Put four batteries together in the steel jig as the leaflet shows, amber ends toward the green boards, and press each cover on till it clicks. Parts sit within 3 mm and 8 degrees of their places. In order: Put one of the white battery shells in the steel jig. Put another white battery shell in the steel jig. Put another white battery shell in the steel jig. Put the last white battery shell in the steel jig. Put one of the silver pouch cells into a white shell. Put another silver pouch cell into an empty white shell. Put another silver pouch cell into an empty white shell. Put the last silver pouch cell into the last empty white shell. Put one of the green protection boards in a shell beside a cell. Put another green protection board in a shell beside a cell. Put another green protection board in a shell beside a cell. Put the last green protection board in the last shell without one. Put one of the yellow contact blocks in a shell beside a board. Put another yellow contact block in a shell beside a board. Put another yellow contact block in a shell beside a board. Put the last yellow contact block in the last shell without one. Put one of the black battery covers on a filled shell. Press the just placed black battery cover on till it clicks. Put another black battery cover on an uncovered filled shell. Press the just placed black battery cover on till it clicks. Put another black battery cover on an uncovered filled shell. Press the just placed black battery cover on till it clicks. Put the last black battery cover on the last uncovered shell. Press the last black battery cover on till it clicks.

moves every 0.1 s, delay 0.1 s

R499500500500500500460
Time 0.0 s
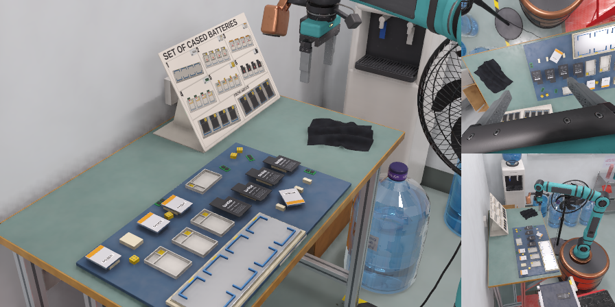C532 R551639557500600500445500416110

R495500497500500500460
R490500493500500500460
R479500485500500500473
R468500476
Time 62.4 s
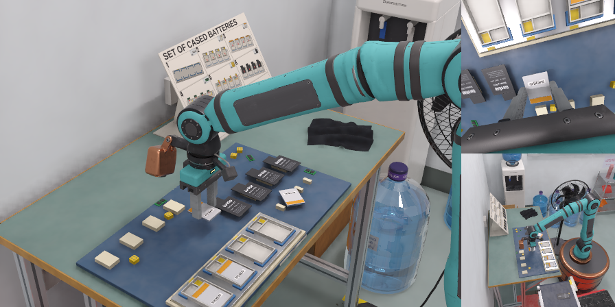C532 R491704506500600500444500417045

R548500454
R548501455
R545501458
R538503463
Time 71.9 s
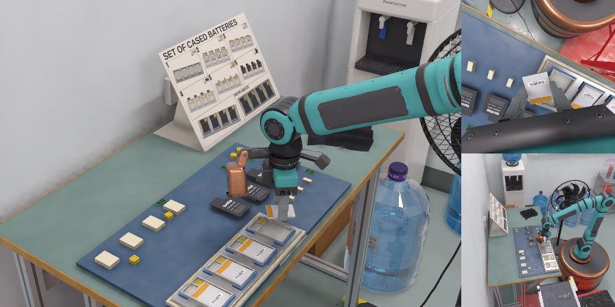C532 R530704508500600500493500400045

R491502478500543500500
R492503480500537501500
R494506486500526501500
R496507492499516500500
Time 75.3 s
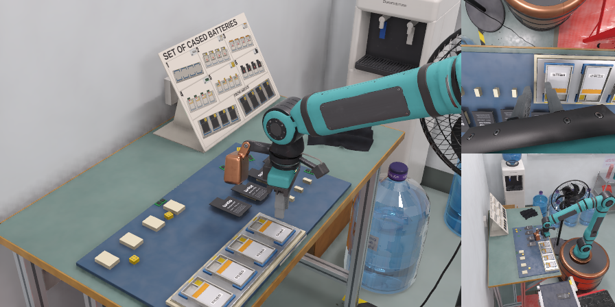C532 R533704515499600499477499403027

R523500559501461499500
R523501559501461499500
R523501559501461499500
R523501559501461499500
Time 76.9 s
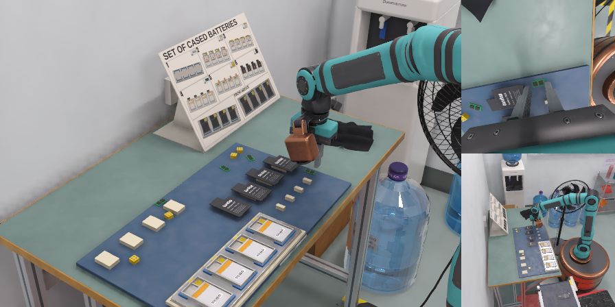C532 R554709567500600500584500445027

R500515500
R500513500
R499510500
R499507500
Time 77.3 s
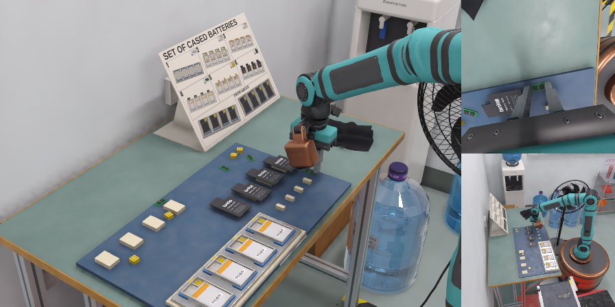C532 R554714567500600499584499445027

hold
hold
hold
R500501499500500500492
hold
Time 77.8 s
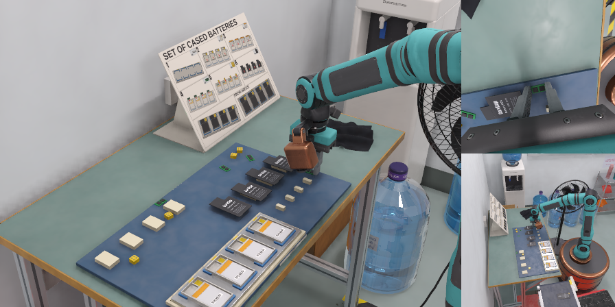C532 R554714567500600500584499445022

hold
hold
R499501499500500500496
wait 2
R499498499
R499493498500501500500
R497481495500506500500
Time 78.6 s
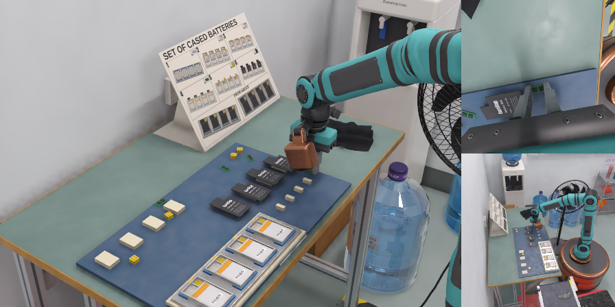C532 R554714567500600499584500445022

R493472488501512500500
R483473472501523500500
R474482456500532500500
R467491445500539500500
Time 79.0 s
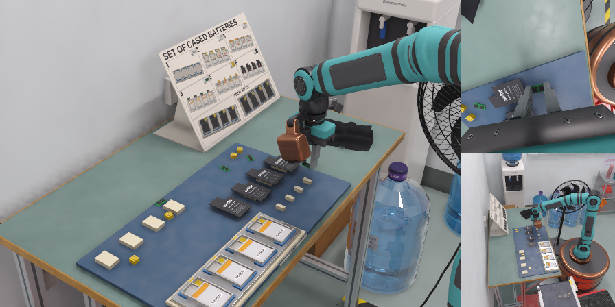C532 R550705559500600500568500427022

R465497441499541500500
R464499440499541500500
R464501440499541501500
R464501440500541501500
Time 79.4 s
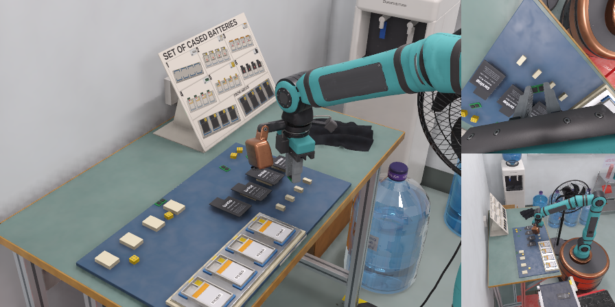C532 R537704539501600500525500403022

R464501440500542501500
R464501439500542501500
R464501440499541501500
R467502445499538501500
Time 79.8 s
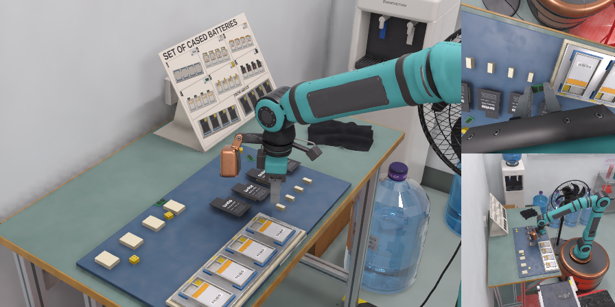C532 R525704519500600501475501403022

R471503452499533500500
R479506465499524500500
R487508479499515500500
R493508491
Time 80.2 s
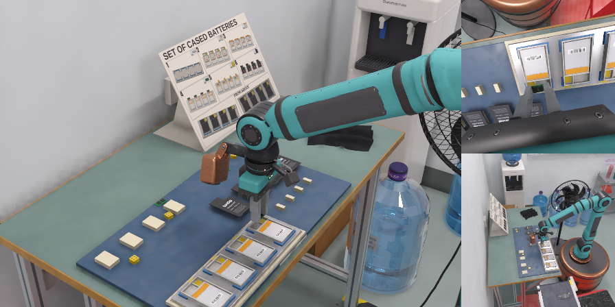C532 R517706505500600500446500416022

R497507497
R498504499
hold
hold
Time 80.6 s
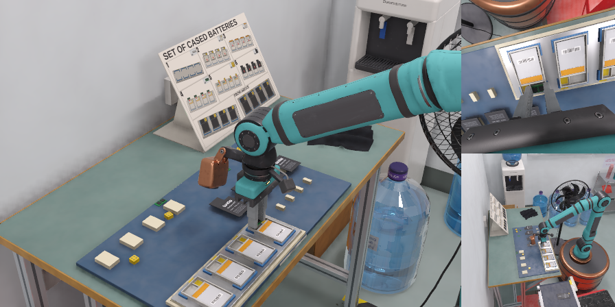C532 R517707504500600499444499417022

R499502500
R499503500
R499504500
R499505500
hold
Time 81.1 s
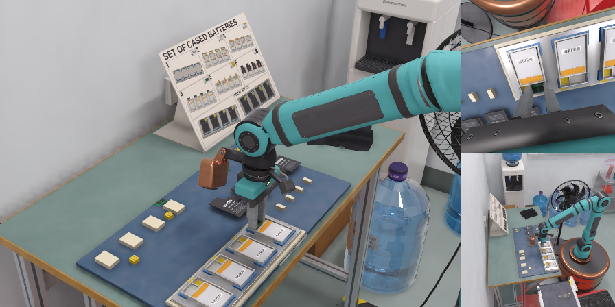C532 R517708504500600499444499417022

hold
hold
hold
R499501499500500500510
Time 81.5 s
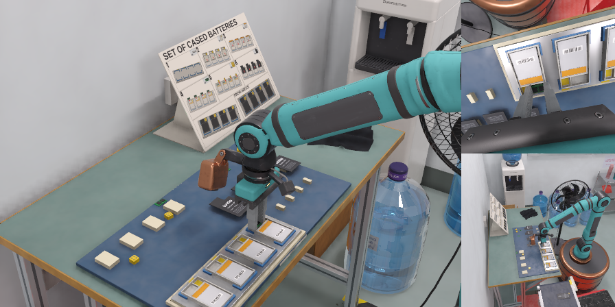C532 R517709505500600499444499417022

R499501499500500500508
hold
hold
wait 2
R499497500500500500497
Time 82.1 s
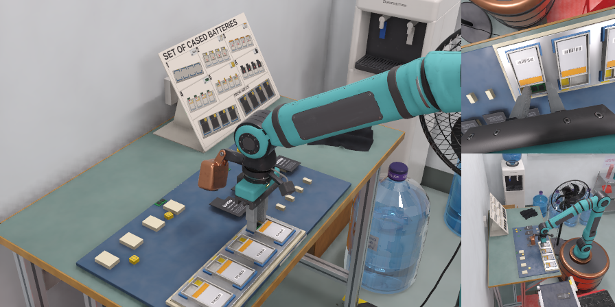C532 R517709504500600499444499417030

R499493503500499500500
R499488517500494500500
R498487533500488500500
R497490551500482500500
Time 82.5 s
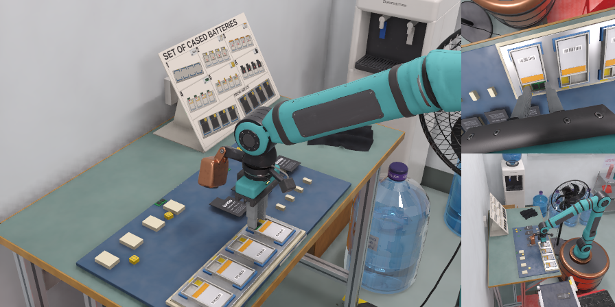C532 R517706507500600499447499415027

R498495562500478500500
R498498568501476500500
R498500570501476500500
R497500570501476499500
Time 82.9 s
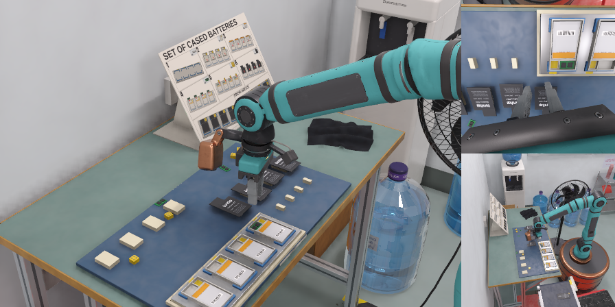C532 R516704529499600499471499404027

R497501569501476499500
R497501569501476499500
R498501569501476500500
R498501570501477500500
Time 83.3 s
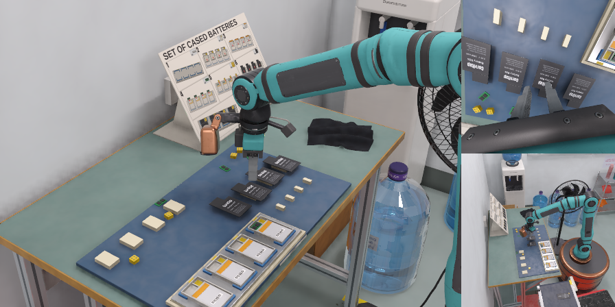C532 R516704553500600499500499400027

R498502568501477500500
R498504563501478500500
R498507554501481500500
R499510538501486500500
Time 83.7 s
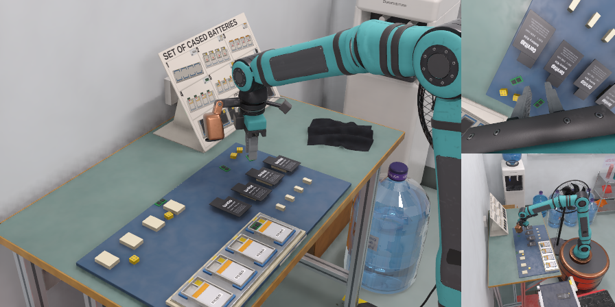C532 R515705576500600499527499404027

R500511521501492500500
R500508508500496500500
hold
hold
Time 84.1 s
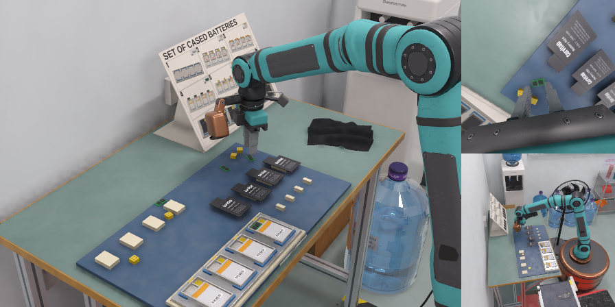C532 R515709584500600499537499407027

R500500499
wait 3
R500499499
R501498498
hold
hold
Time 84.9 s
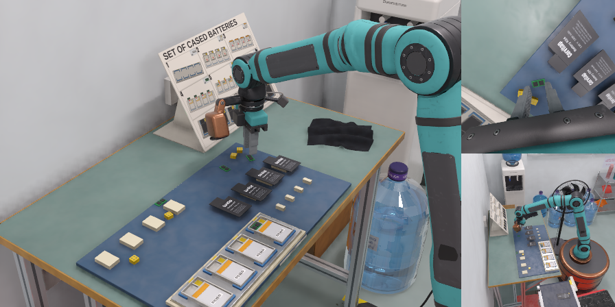C532 R516709584500600499537499407027

hold
hold
R500505499
R500511499
R500514499
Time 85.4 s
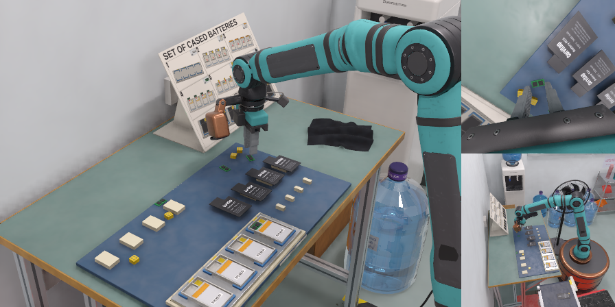C532 R516709584500600499537499407027

R500513499
R500510499
R500507499
hold
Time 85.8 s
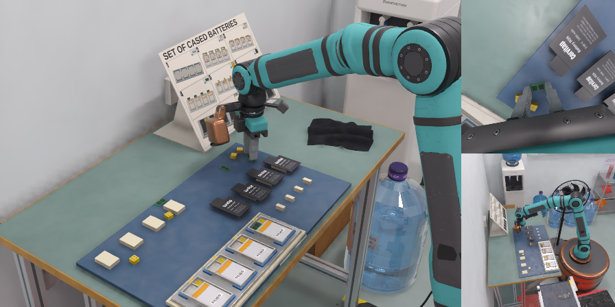C532 R516714584500600499537499407027

hold
hold
R500500499501500500492
hold
hold
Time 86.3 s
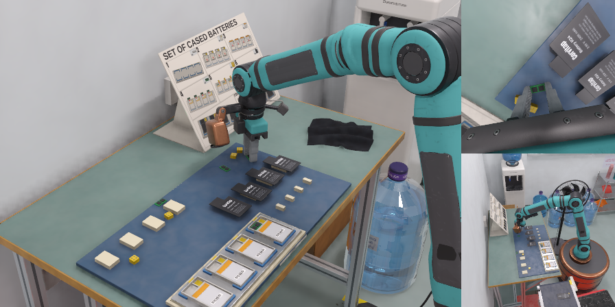C532 R516714584500600500537500407022

hold
R500500499500500500496
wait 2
R500497499
R500492498
R499480494500502500500
R498472486500505500500
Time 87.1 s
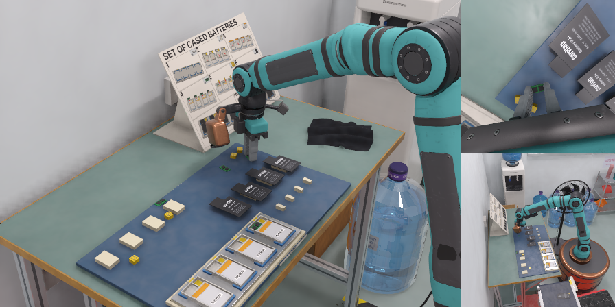C532 R516713584500600500537500407022

R497473468500511500500
R495481450500516500500
R494490437500519500500
R493495432500519500500
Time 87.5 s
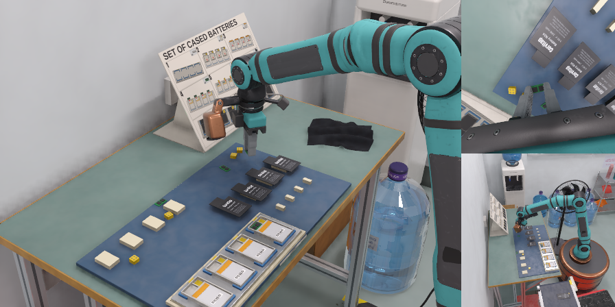C532 R514705572500600500523500403022

R493498431499519500500
R494499431499519500500
R493500431499519500500
R493500431500520500500
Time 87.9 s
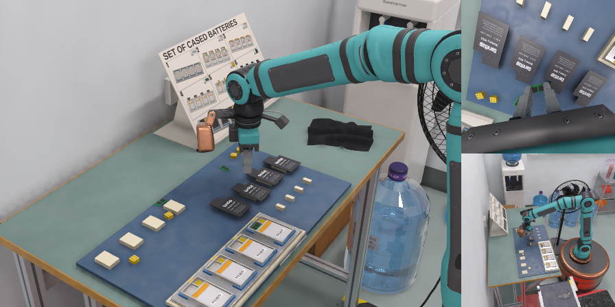C532 R512704549500600500500500400022

R493500432500520500500
R493500432499520500500
R493500432499519501500
R493500431499519501500
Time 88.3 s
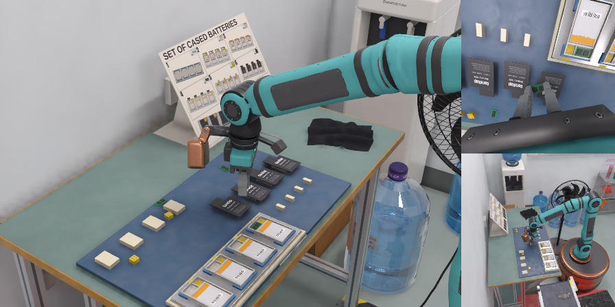C532 R509704525501600500476500403022

R492500431499519500500
R492501432499519500500
R493502438499518500500
R494503446499516500500
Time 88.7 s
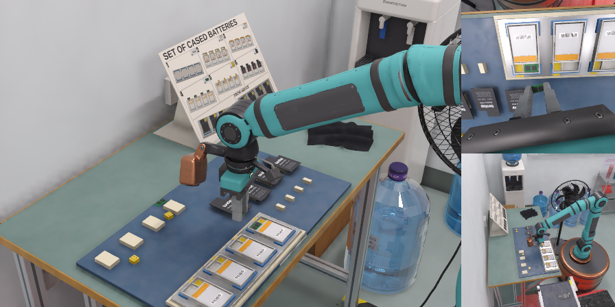C532 R507704501500600500455500411022

R495505461499511500500
R496508476499507500500
R497508490
R498507497
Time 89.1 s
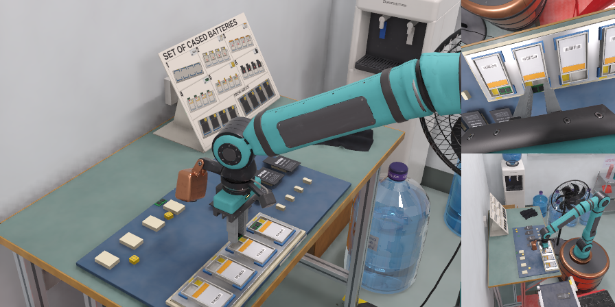C532 R505706488500600500443500418022

hold
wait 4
R499501500
R499502500
hold
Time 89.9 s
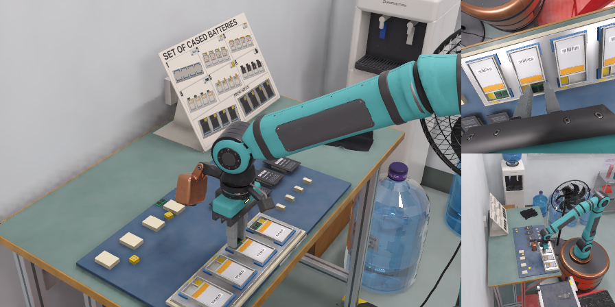C532 R505707488500600499443499418022

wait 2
R499501500
R499502500
R499504500
R499505500
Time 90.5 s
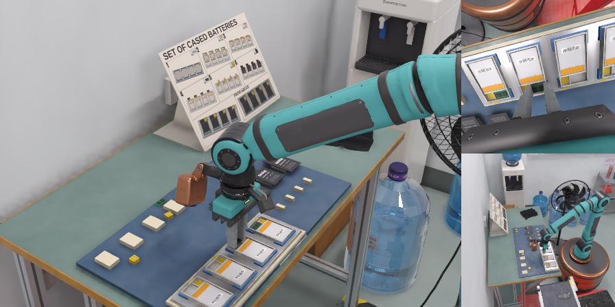C532 R505708488500600499443499418022

hold
hold
R499501499
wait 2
R499501500501500500510
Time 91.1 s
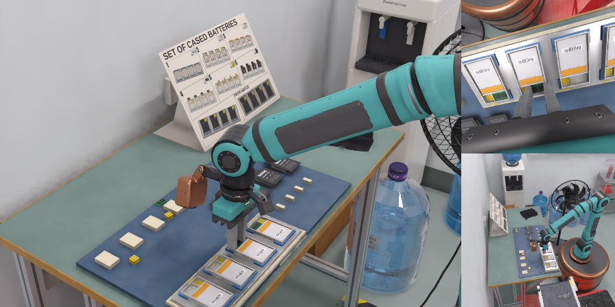C532 R505709488500600499443499418022

R499501500501500500508
hold
hold
hold
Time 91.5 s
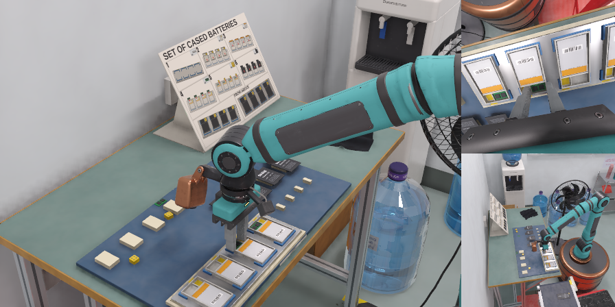C532 R505709488500600500443500418030

hold
R499497500500500500497
R498493501
R488488510
R477487521500501500500
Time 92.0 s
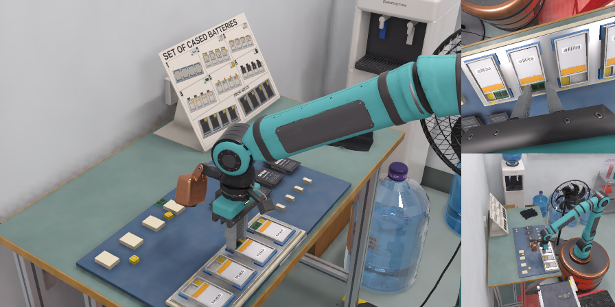C532 R504707489500600500443500418027

R464490533
R456495541
R452499545500501499500
R451501546
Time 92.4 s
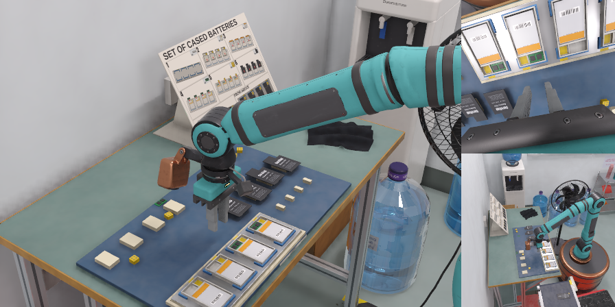C532 R491704502500600500442500419027

R451501546500502500500
R451501546
R452501545
R452502545501501500500
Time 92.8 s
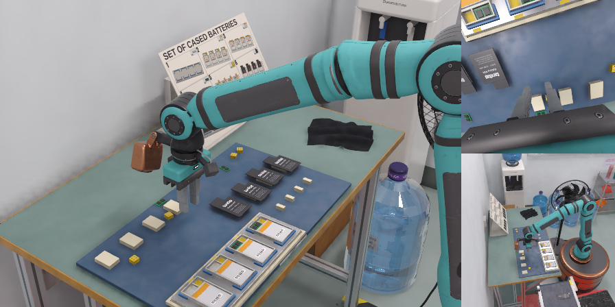C532 R474704518500600499441499420027

R456505541
R462508535501501500500
R474511524500501501500
R485511514
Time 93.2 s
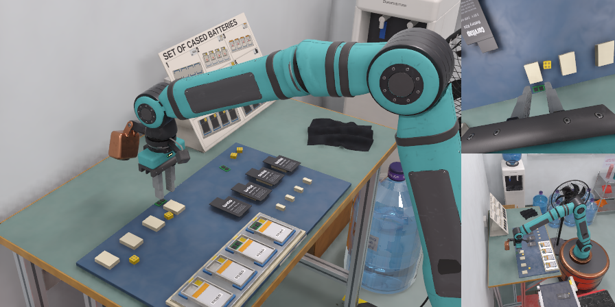C532 R461707532500600499440500420027

R494508505
hold
R500500499501500500500
hold
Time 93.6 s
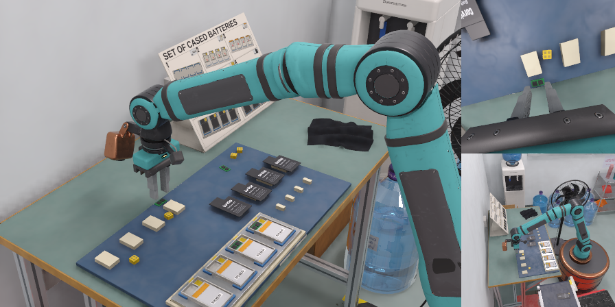C532 R459709533500600499439499421027

hold
R501505499
R501511499
R501514499
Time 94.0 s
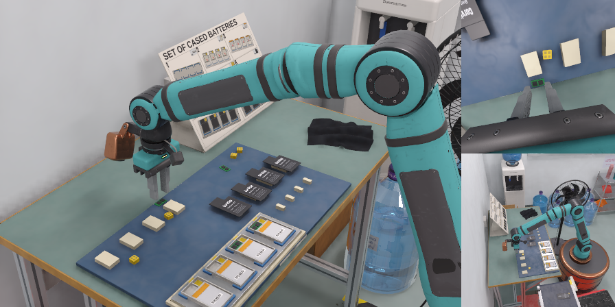C532 R459710533500600500439500421027

R500513499
R500509499
R500506499
R500503499
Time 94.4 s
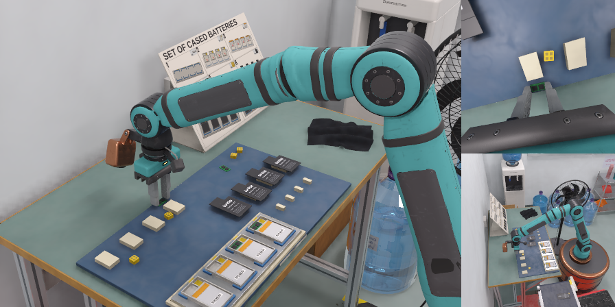C532 R459714533500600500439500421027

hold
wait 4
R501500498
hold
R501499498
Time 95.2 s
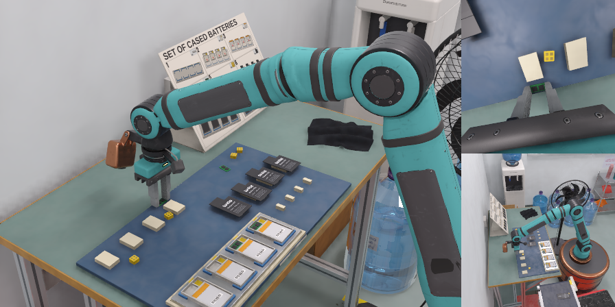C532 R460714533500600500439500421027

hold
hold
R500500499500500500492
hold
hold
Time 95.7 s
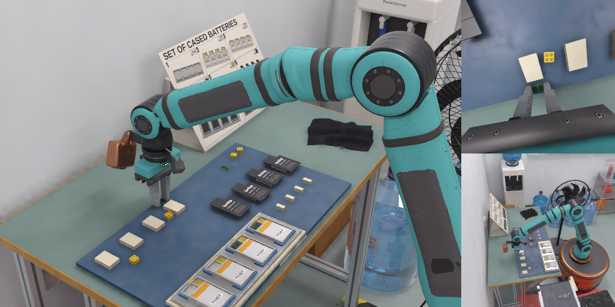C532 R460714533500600500439500421022

hold
R500496499500500500496
R501492499
R503481495
R506473489
R514473473
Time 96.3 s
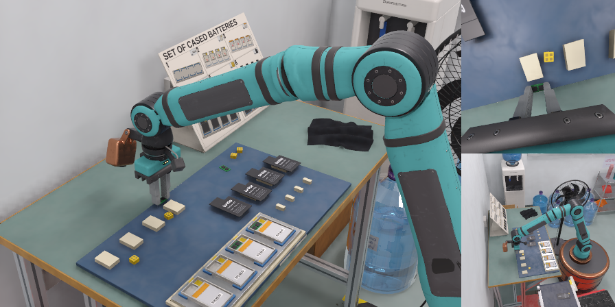C532 R460711532500600499439500421022

R523480458500499500500
R530490446
R533495442500498500500
R533498442
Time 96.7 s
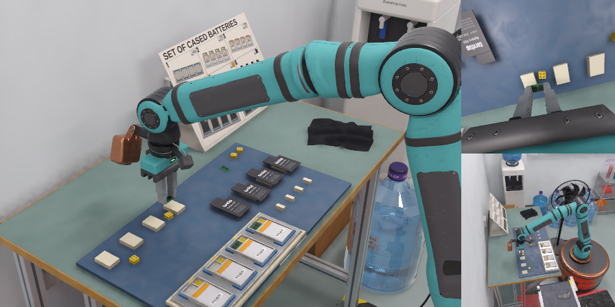C532 R468704518500600500440500420022

R533499442500498500500
R533500442
R533500442499498499500
R532500442
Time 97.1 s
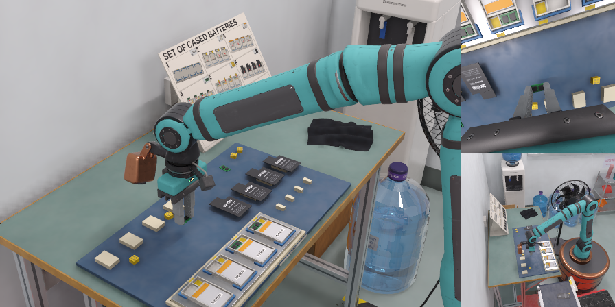C532 R479704498499600500442500419022

R531500443
R529501447499499500500
R526503454
R518506467
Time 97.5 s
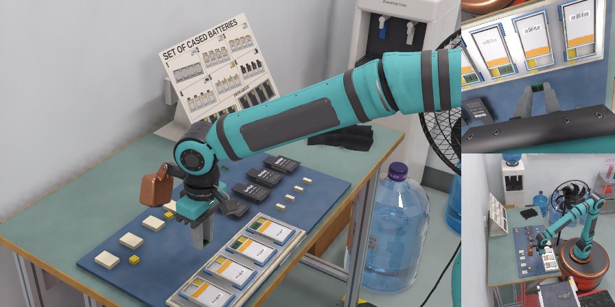C532 R490704479500600500443500418022

R510508480500499500500
R503508491
R500506497
hold
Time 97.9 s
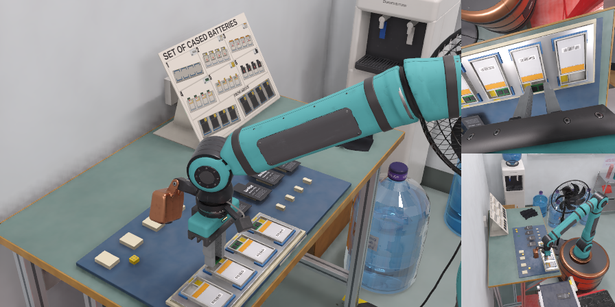C532 R494706472500600500444500417022

hold
R499501500
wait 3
R499501500
R498502500
hold
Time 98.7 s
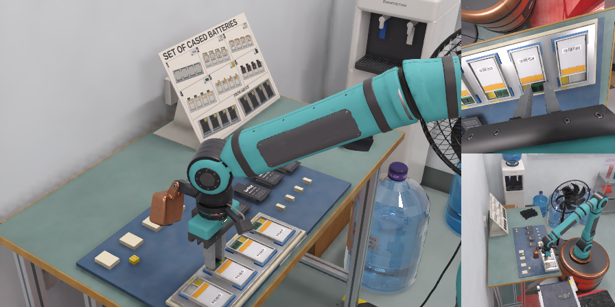C532 R494707472500600500444500417022

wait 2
R499501500
R499502500
R499504500
R499505499
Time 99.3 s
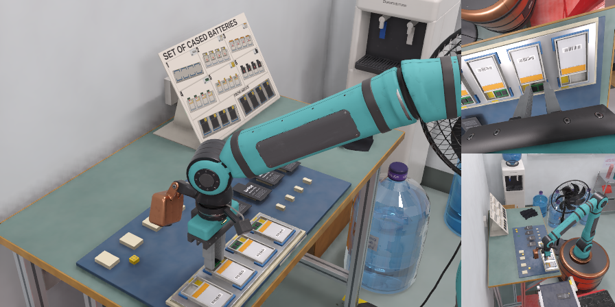C532 R494708472500600500444500417022

R499505499
hold
hold
hold
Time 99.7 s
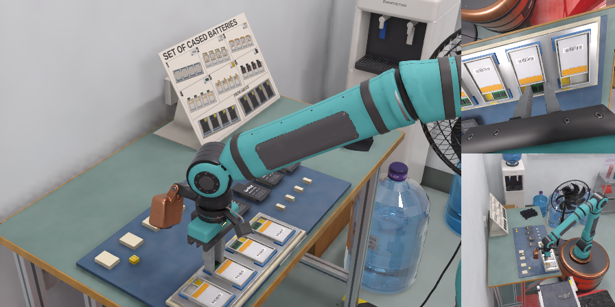C532 R494709472500600500444500417022

R499500500500500500510
R499500500500500500508
hold
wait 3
R499498499500500500497
